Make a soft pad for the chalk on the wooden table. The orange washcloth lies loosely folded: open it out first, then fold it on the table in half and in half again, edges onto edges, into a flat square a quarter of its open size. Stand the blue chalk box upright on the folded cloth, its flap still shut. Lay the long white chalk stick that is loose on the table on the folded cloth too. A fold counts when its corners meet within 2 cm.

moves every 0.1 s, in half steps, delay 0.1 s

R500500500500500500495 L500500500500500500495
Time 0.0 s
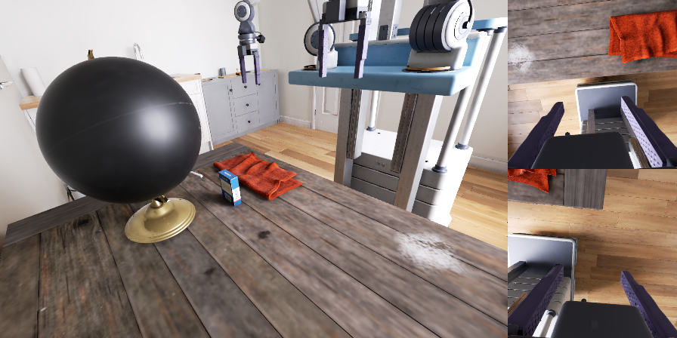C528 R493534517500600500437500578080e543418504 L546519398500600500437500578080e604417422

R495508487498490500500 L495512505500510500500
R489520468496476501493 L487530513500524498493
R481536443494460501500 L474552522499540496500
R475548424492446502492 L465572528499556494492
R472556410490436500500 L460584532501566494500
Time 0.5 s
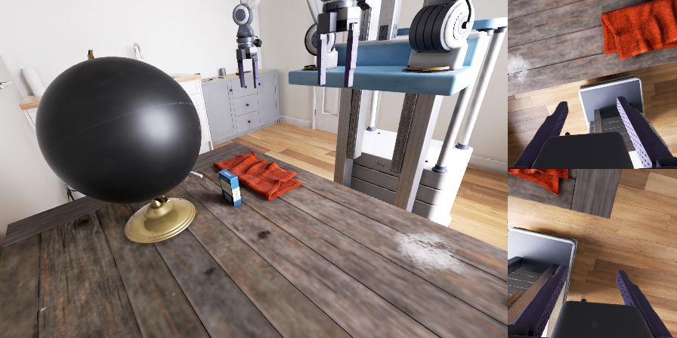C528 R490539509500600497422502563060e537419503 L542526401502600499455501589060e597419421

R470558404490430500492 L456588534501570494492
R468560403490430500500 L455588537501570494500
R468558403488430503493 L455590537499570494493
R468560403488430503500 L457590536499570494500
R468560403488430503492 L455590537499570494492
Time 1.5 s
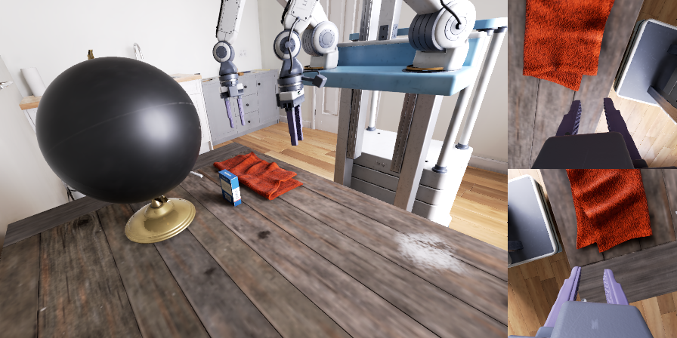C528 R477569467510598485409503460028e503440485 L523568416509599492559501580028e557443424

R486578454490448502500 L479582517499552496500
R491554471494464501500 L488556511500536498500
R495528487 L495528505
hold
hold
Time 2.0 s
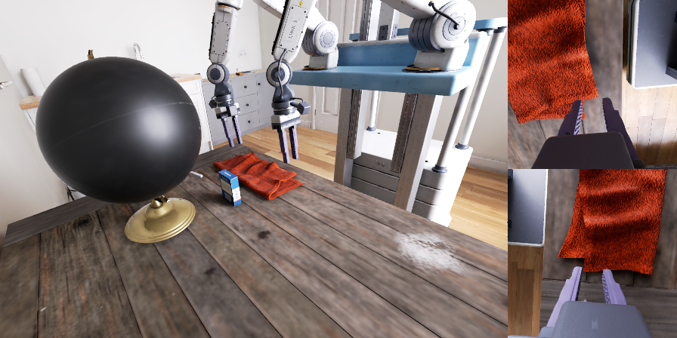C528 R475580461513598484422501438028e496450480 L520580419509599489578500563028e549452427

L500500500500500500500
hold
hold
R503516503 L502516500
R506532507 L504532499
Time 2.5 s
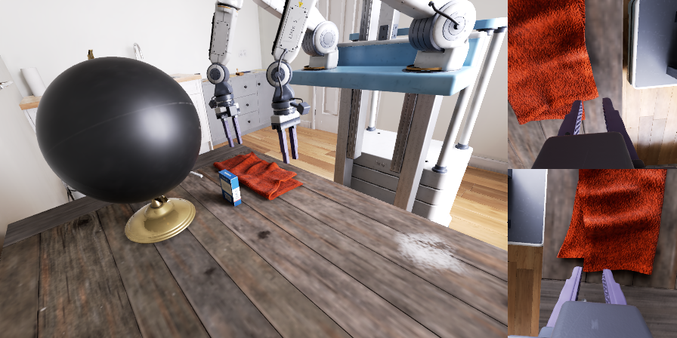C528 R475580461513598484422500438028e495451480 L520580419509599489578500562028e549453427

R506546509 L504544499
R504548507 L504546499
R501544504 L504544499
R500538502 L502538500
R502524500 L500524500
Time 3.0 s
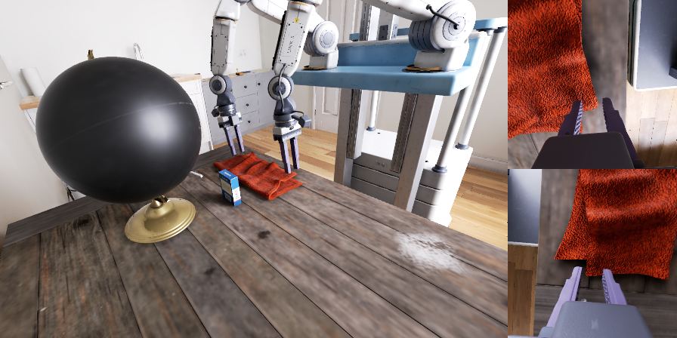C528 R476590462513598484422501438028e490458479 L521590419509599489578500563028e545460426

R500512500498500500491 L498510500500500500491
R498502498 L498504498
R495500497500500500483 L497504497500500500490
R495498495 L495502495
R494500493500500500495 L497502495500500500495
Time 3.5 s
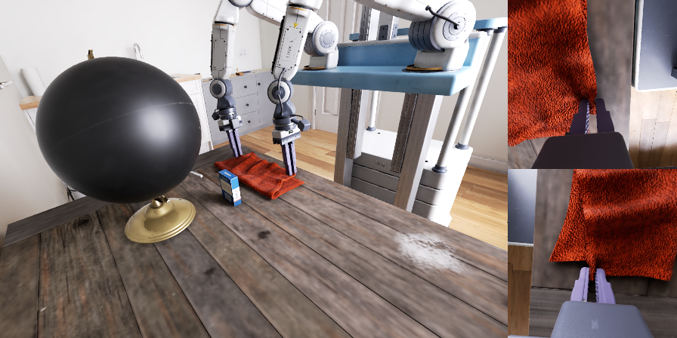C528 R475592462513598484422500438009e490460479 L520591418508599489578501562009e544461426

R492500494 L495502495502500500495
R493500495 L495502495
hold
hold
L500502498500500500490
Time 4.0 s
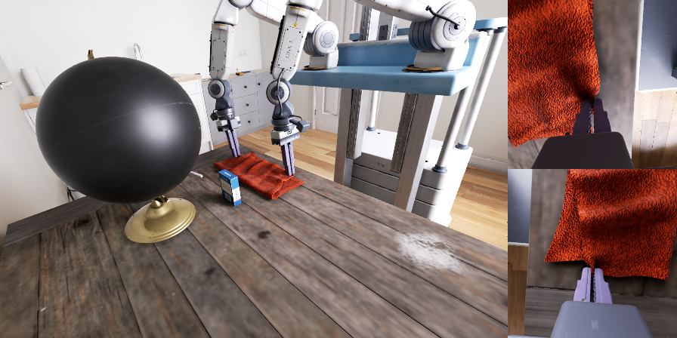C528 R474592461513598483422500438004e490460479 L519591417508599490578500562004e544461425

hold
hold
R502474491 L502478491
R506444482 L506450482
R510412473 L510414471
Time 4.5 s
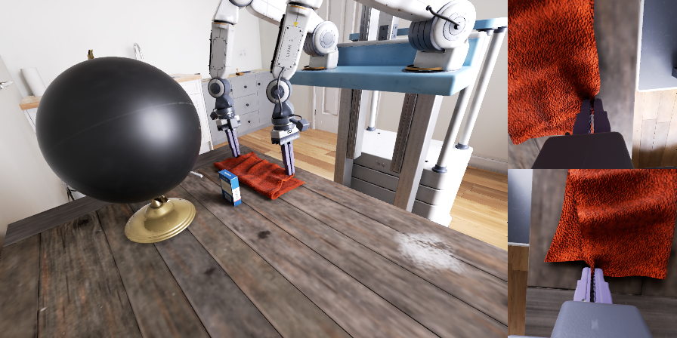C528 R474588460513598483422500438004e492457478 L519588416508599490578500562003e546458424

R516394470 L513394464
R519384465502500500500 L516384460
R524382462502500502500 L523382456
R534386460505500503500 L533386454502500500500
R544392457505498503500 L542392450502500502500
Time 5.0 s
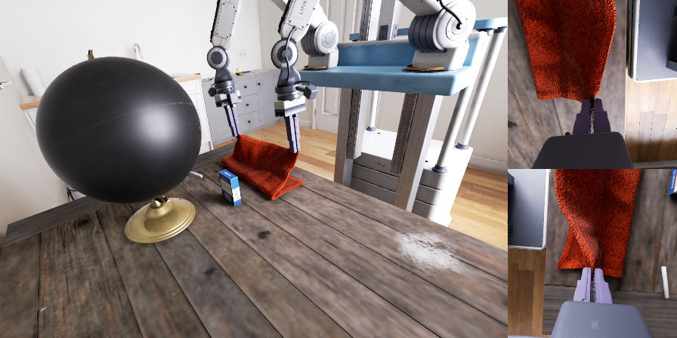C528 R479563452512598485422500438004e508438477 L523563407508599490578500562003e560440420

R555400453505498505500 L554400447505498503500
R561406452507500505500 L559406444505498503500
R569410450508500506500 L565410442505498503500
R571410451510500506500 L567412442505500505500
R573412451510498506500 L571412443505500505500
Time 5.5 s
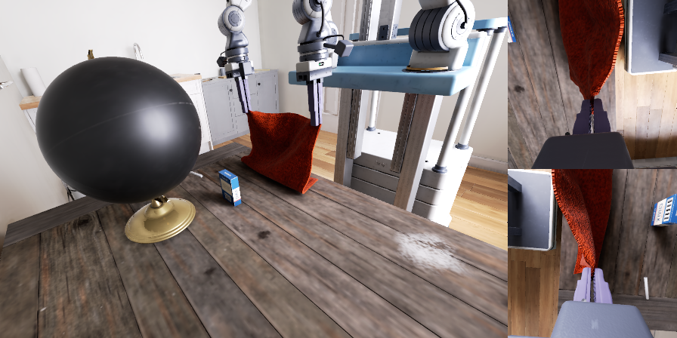C528 R493541441507599491422499437004e529425477 L537541394505600494578500563003e582425415

R573414451510500506500 L571414443505500505500
R577418450508500506500 L575418440507500503500
R581422449508500506500 L579422439505500503500
R589430447507500505500 L584430438505498503500
R595440448507500503500 L591440439
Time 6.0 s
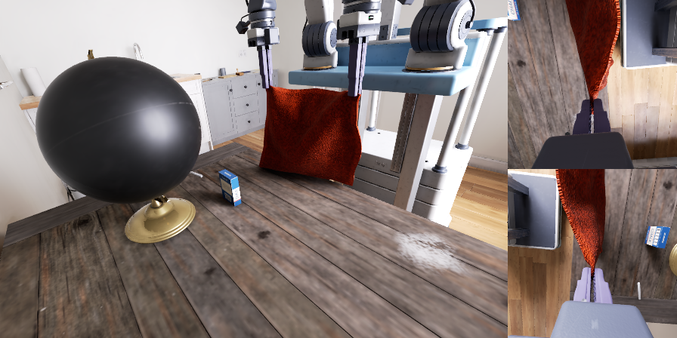C528 R510523430501600498423499437004e546419481 L554523381501600499578500563003e603418417

R602456451504500501500 L599456439502500502500
R608470451502500502500 L605470439502500500500
R609488449 L607488439
R600506445498500500500 L596506435
R554536441497500503500 L550536431498500500500
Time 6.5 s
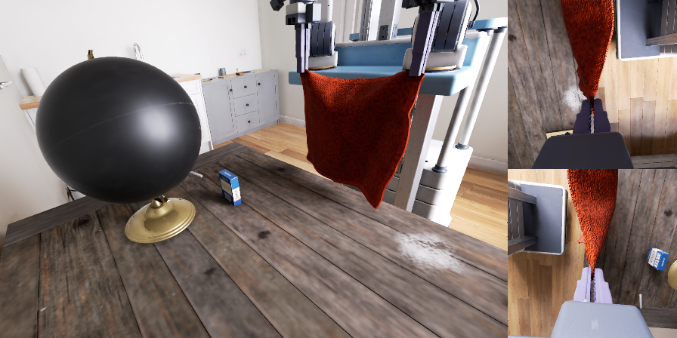C528 R534517418499600500423499437004e553419480 L576517367499600500577500564003e612417420

R500564436495500505500 L499564431
R455582434493500506500 L456584432
R435588439492500508500 L437590436496500501500
R429588440492500508500 L429588440497500503500
R428590442492500510500 L428588442
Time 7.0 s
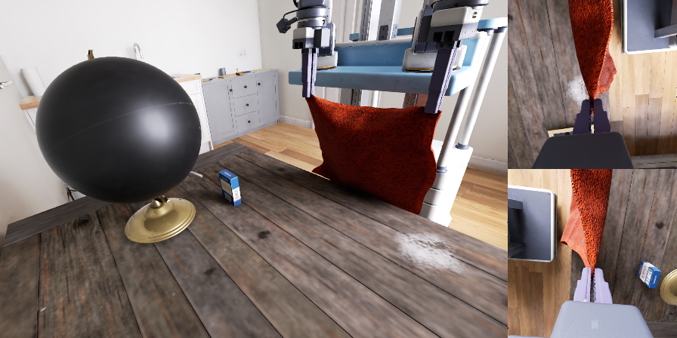C528 R527534404495600496423493437004e548426463 L570534352499600499577501563003e600423400

R427588440492500510500 L425588441497500505500
R427588440492500510500 L425588441
R427588440492500510500 L428588442
R428588442492500510500 L428588442497500503500
R428588442492500510500 L430588442
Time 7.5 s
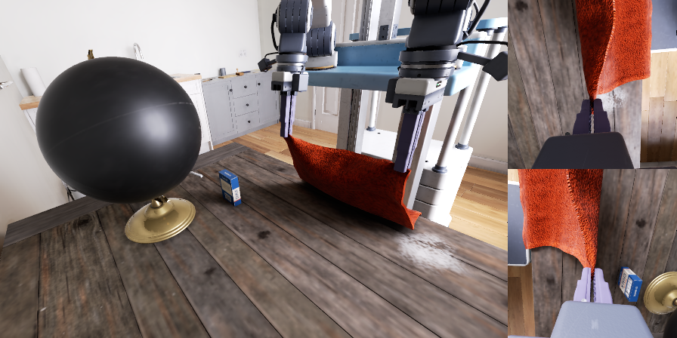C528 R511554391488599490423485438004e538440446 L553554339498600498577503563003e585438382

R428586442492500510500 L429588440497500503500
R428586442492500510500 L429588440
R430586442492500508500 L430586442497500505500
R432582444492500508500 L432582445
R435578447494500508500 L435578447
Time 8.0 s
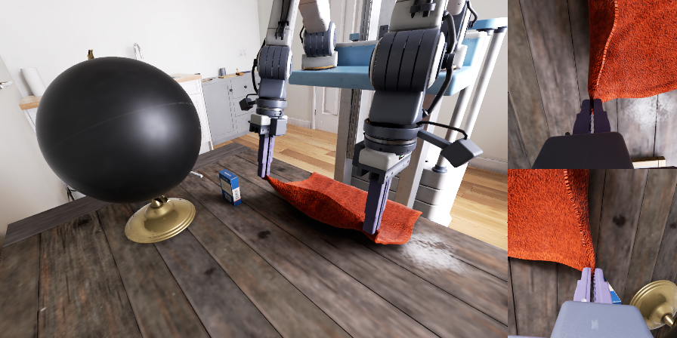C528 R495574378482597485425477439004e529459434 L538574326496600497577505563003e573460370

R438568450 L438570450
R443560455495500505500 L443562455
R450550460 L450550460
R458542466 L459540464
R472526477 L474526477
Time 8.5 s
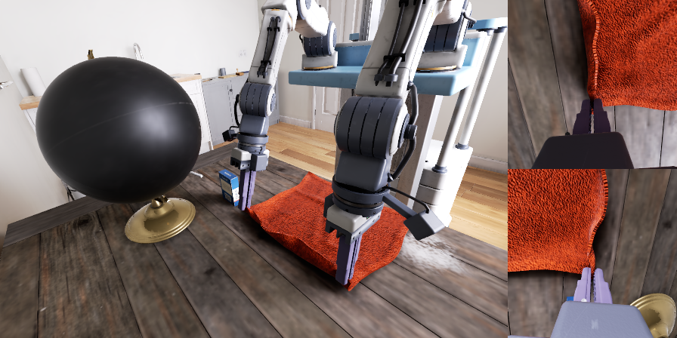C528 R483587368479596483425473439004e522478429 L525587316495600496577506563003e566482365

R488510490500500500518 L487512489498500502519
R497494495 L495496497
R500482498502500500520 L498482498498500500505
R505462503512502499500 L505460503501500496500
R515442513524502497506 L515440513505500493505
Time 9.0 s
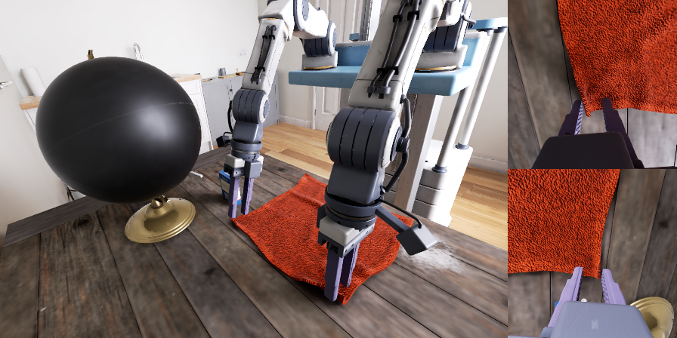C528 R481586367479597485425474439026e522480429 L524586315495600496577506563027e566483365

R540434532530504495500 L540434532501500487500
R565438553529504493500 L563440552494500483503
R585458569523502493500 L585458569485500479500
R593478577515500495505 L596478579479500478500
R599494584509500494500 L600492582477500479500
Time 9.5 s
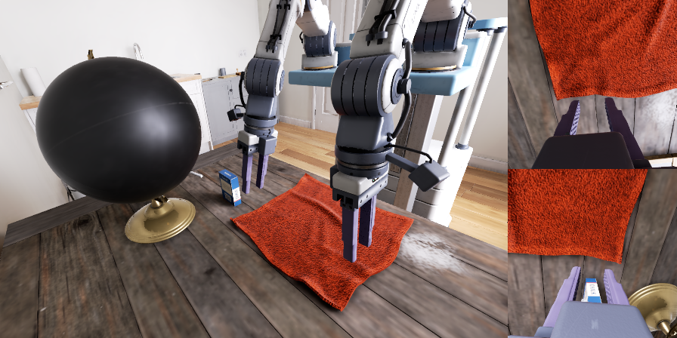C528 R495575378483598504423489437037e529468430 L538575326508599489577501563035e568461373

R601496584506500492503 L601496586479500480505
R601498584506502492500 L603498584484500483500
R600498582506502492500 L603498584487500487503
R600498582506500492500 L602498582490500492500
R596498581506500492504 L598498581494498493500
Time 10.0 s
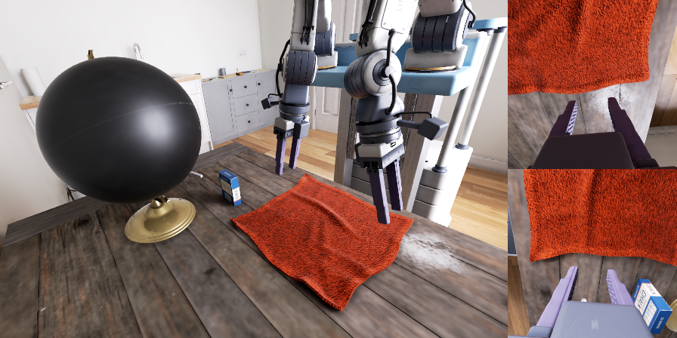C528 R518574397488599508423496437040e539453434 L560574344519595476578501563043e571447383

R584498573 L588498572497498495500
R568498558503500495500 L570498558497500495500
R543498535503500495500 L543498537
R520498516
hold
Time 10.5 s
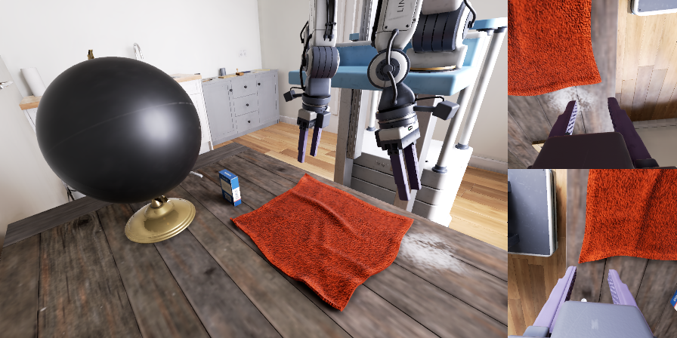C528 R531574408491599510423500437044e545447437 L574573356522594474578500563043e574443386

L502500500
R500500500
R500504500 L502504500500498500500
R501522504500498500500 L500522500500496500500
R500544508500496500500 L498544500500494500500
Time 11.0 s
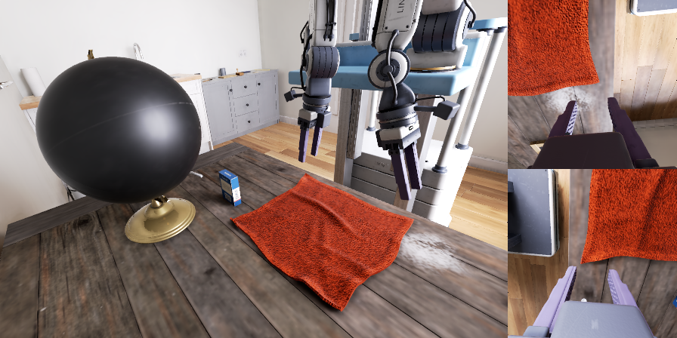C528 R531574408491599511423500436044e545447437 L574575356522594474577500564043e573444385

R501568514500492500500 L498568498500494500500
R502582516500492500500 L498580500500494500500
R501576512 L498574500500494500500
R499560506 L498556500
R500534502 L498532500
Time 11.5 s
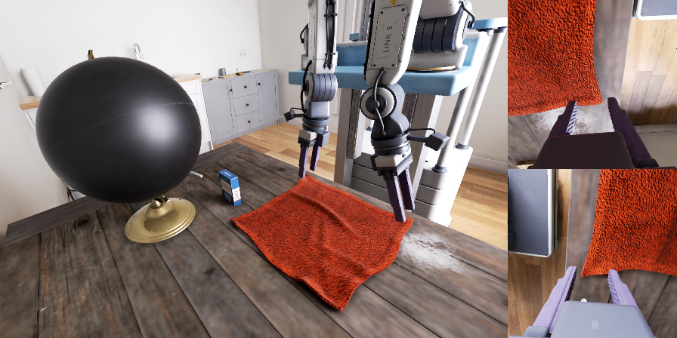C528 R531590411491599511426500433044e543458430 L574590356523594475574499567043e566457379

R500514500498498500489 L498514500498500500490
R497502497 L497502497
R495500495500500500490 L495502495500500500490
R492500492 L492502494
R492500492500500500490 L492502494502500500490
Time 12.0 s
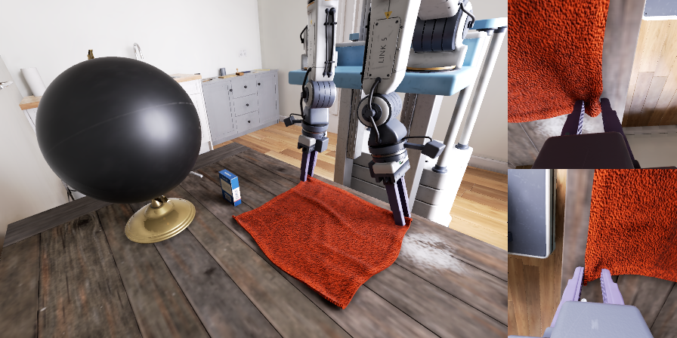C528 R531592410491599510426500433023e542460429 L573591355523594474574500567023e565459378

R490500492500500500490 L492502494502500500490
R490500494500500500493 L492500492500500500494
R490500492500500500493 L492502492500500500494
R492500492 L492502492
hold
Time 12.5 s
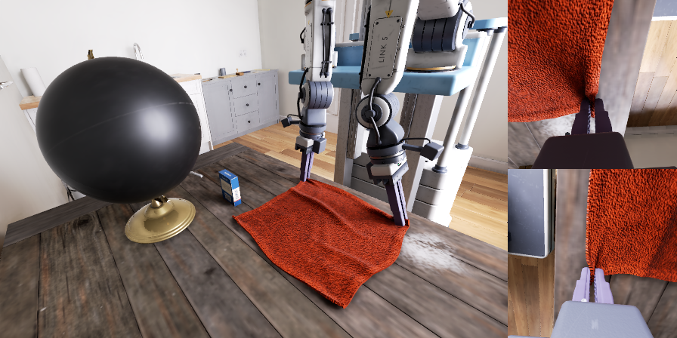C528 R529592408491599510426500433006e541460429 L571591353523594475574500568006e565459378

hold
R498500500500500500490 L498500498500502500490
hold
hold
L500502500
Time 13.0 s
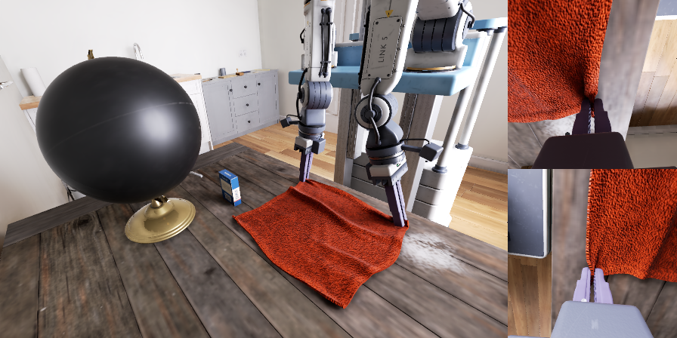C528 R528592408491599510426500433005e541460429 L570591353523594474574500567004e565459378

R495488497 L495488497
R489464488 L488464490
R479432478 L477434479500500502500
R469406470 L467408471499500504500
R458400458500500498500 L456402461502500510500
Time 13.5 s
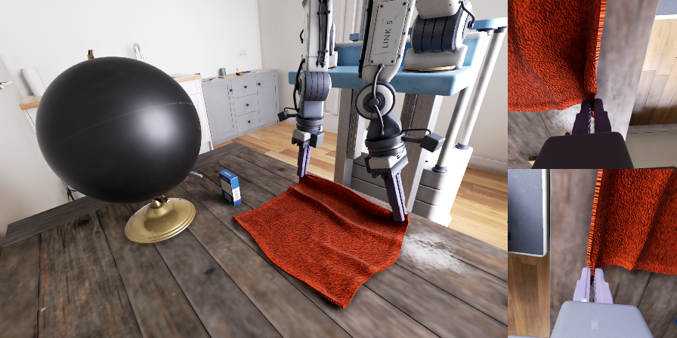C528 R525582405491599510426500433005e541454433 L567582350522594474574501567004e568451381

R445408449495500495500 L444408451508500517500
R436426443492500492500 L436426443517500521500
R433444439489500488500 L433444439525500521500
R438458442487500489500 L436460445530502522500
R446470451490500490500 L444472453534502523500
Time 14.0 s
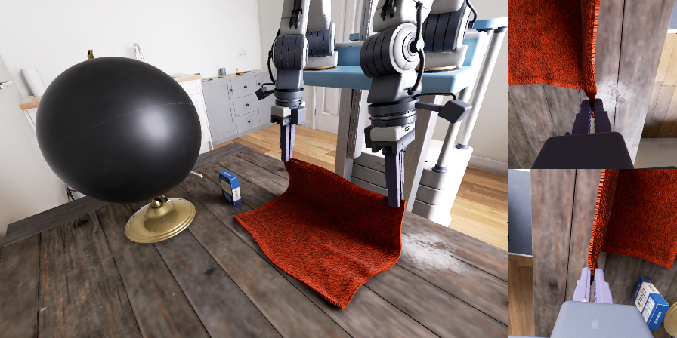C528 R512565392497600504426500433005e534450438 L554566338509599487574502568004e577445380

R462478466492500494500 L458480466529502520500
L475488481
R492496494
hold
hold
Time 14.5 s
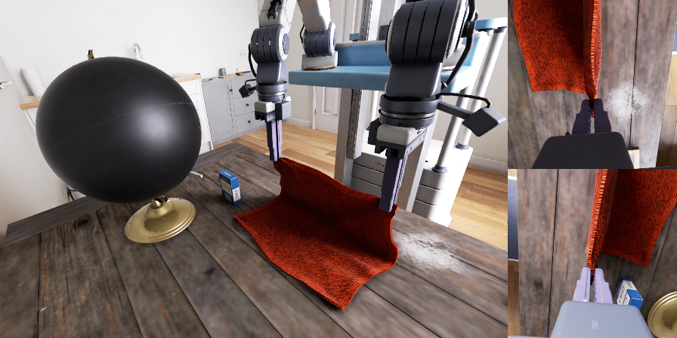C528 R507563388500600500426500433005e531452439 L548563333500600500574500567004e579448376

hold
hold
hold
R498502498 L498502498
R483514489497502503500 L485514489500502500500
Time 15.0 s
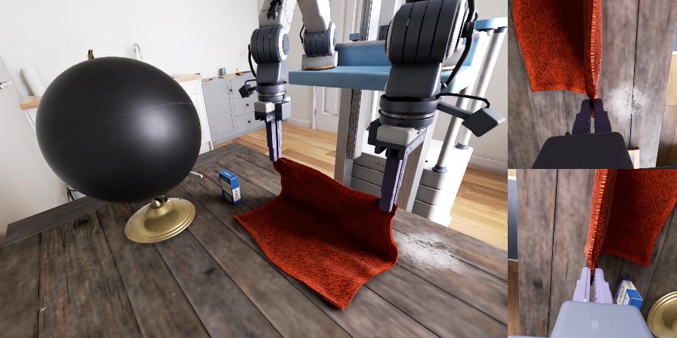C528 R507563388500600500426500433005e530452438 L548563333500600500574500567004e579448376

R466530475494506508500 L468530474500506500500
R448548460490510510500 L448548460500510500500
R438558450489510513500 L436558451500510502500
R436564451489510513500 L436564451500510502500
R440564454490508510500 L441566456
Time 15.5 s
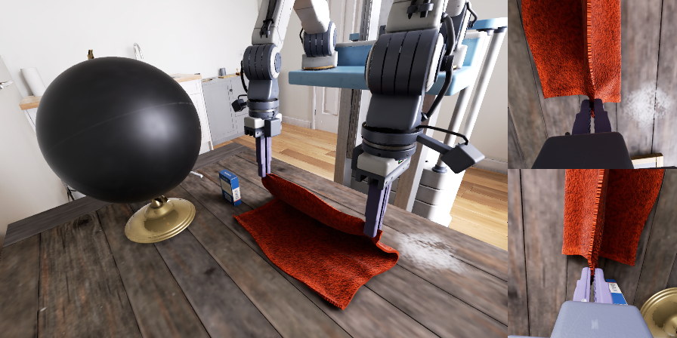C528 R496573380493600494423491437005e526462434 L537573325500600501578499563004e572462369

R450562462494506508500 L450564462498506500500
R458560468 L458560468
R466556475 L465556473
R473550479 L472550477
R482534486 L482534486
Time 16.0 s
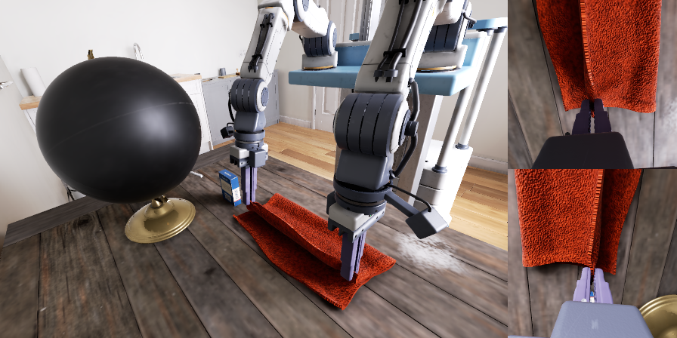C528 R487586373490599492421487440005e521479429 L528586318500600500579500561004e567482365

R490516494498500502518 L492514494500500500518
R495498497 L498498498
R498484498 L498486498500500500504
R500464498497500503500 L498466498
R499442504495500505500 L500444498500496500503
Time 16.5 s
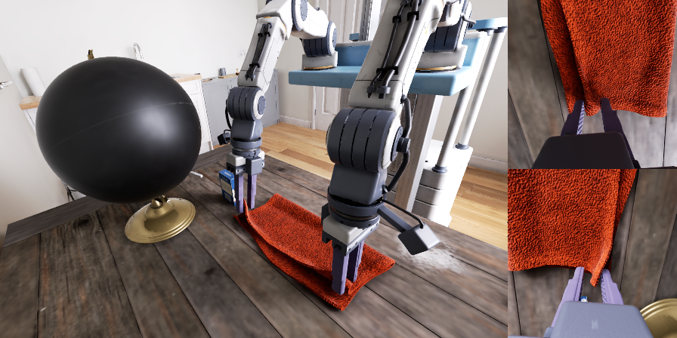C528 R485586371488599491422485440023e521479429 L527586317500600500579500561023e566484365

R497424523491498506500 L502434500500482500500
R494414544491496504500 L507436503500466500500
R489420570490494500500 L511454504500448500500
R488432585491490496503 L513472505500436500505
R486444593492490492500 L513486505500430500500
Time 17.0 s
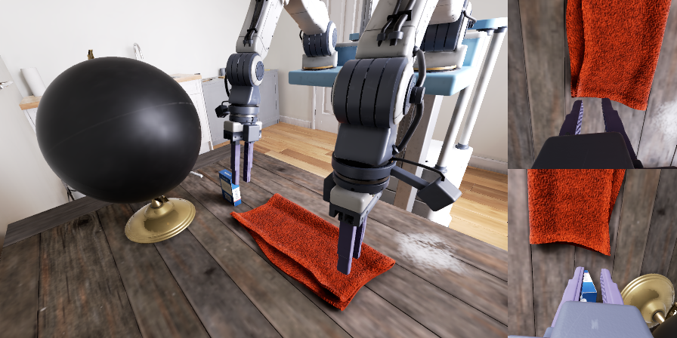C528 R483569382487598483424479438024e521458439 L528574317500600500559500581031e568474367

R483450596492490490500 L513490503500430500503
R472458596492488490500 L515492505500430500500
R458472597492486490500 L513494503500430500500
R441490591492486490500 L512496506500436500500
R427506586489486488500 L511500504500444500503
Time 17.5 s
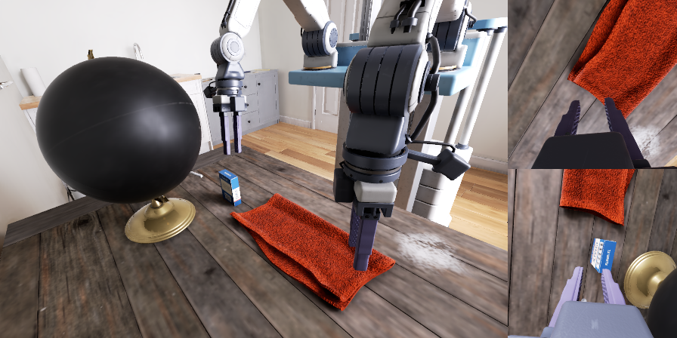C528 R476561403496597475428480433026e514446455 L531573318500600500510500600034e570470367

R419520580489486488500 L511502504500452500500
R414528575489484488500 L509502502500456500500
R413532571490484490500 L509502502500458500500
R411532571490486490500 L507504503500458500503
R411530571490486490500 L509504502500458500500
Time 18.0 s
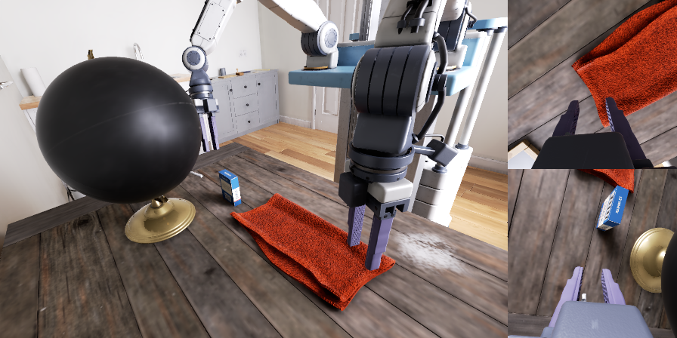C528 R457566420508594467434481427026e498455466 L533573319500600500474500597040e571468367

R414530573489486488500 L509504502500458500500
R413530571489486488500 L509504502500458500500
R417530570490488490500 L509502502500460500500
R428528561490488492500 L507502503500466500500
R442522550492490494500 L507502503500472500503
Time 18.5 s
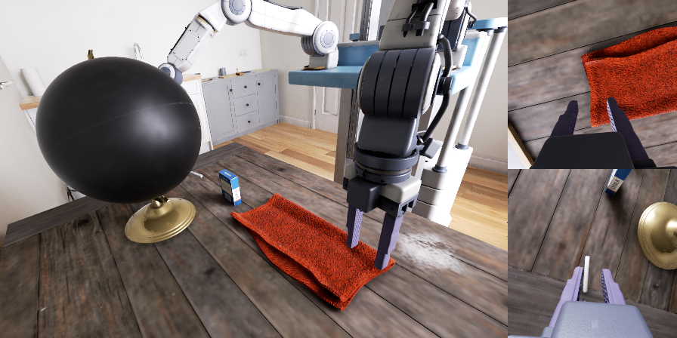C528 R438573436520590461440480422026e484475478 L535574319500600500446500584040e571468367

R464512531 L504502501500482500500
R483506514498498498500 L502500500
hold
hold
hold
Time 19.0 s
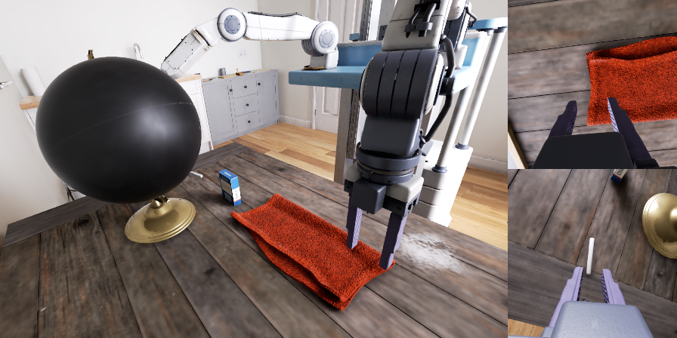C528 R434575440523589460442479421026e481482481 L536574319500600500439500579043e572467367

hold
hold
hold
L497522505505500503500
L496546509510498508500
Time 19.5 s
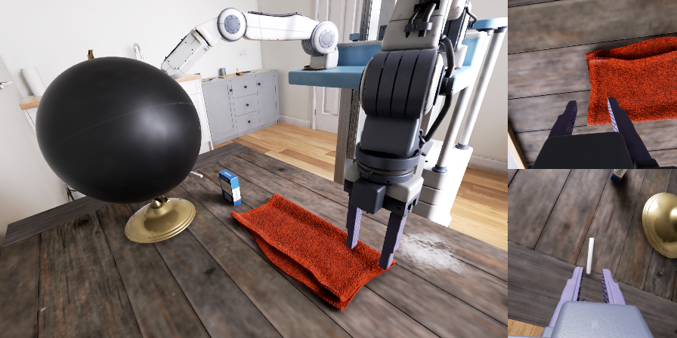C528 R434575440523589460442479421026e481482481 L535575320499600500439499579043e571468367

L495572513517496513500
L493580514518494514500
L494572512512496510500
L497558507
R500498500 L498534502
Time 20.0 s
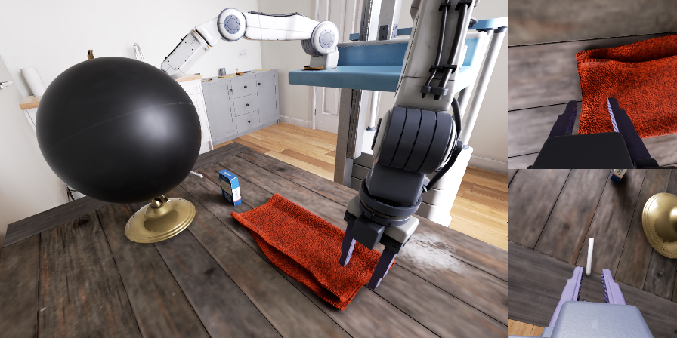C528 R434575440523589460442479421026e481482481 L534590322492599511437487577043e572480362

L498514500500500502489
L497506503
L495506505500500500483
L495506507500500500500
L495504507500500500490
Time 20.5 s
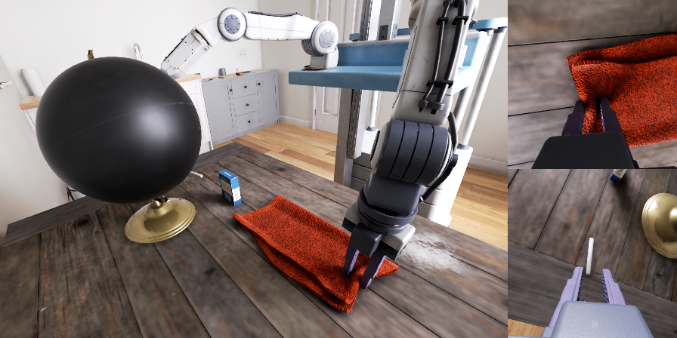C528 R434575440523589460442479421026e481482481 L534592322491599510437486577021e571481362

L494504510
L496506509500500500494
L494506510500500500494
L496508509
hold
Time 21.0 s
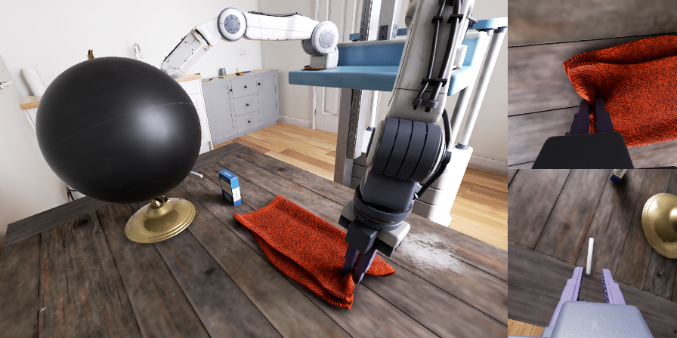C528 R434575440523589460442479421026e481482481 L533591324491599510438486577008e571480362

hold
hold
L493484514499500496500
L487460523497500495500
R500500500 L475428534495500495500
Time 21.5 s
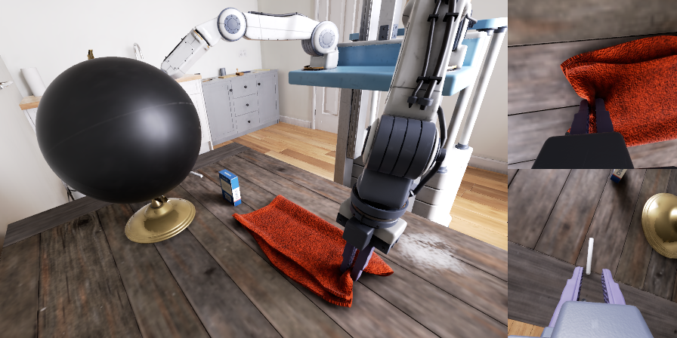C528 R434575440523589460442479421026e481482481 L531589326492599510437487577008e570478364

L468408538492500494500
L458406550492500494500
L450414562492500492500
L442426572492500494500
L439438577492500494500
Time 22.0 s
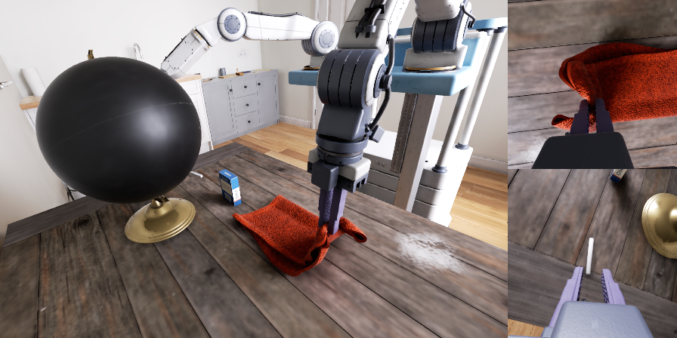C528 R434575439523589460442479421026e481482481 L522570337497600504437495577008e565462376

L444452570495500495500
L453464558495500495500
L471478535
hold
hold
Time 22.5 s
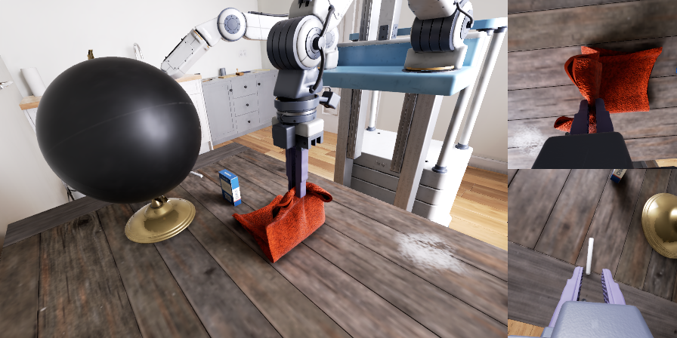C528 R434575439523589460442479421026e481482481 L513562349500600500437500578008e561457385

hold
hold
hold
hold
hold
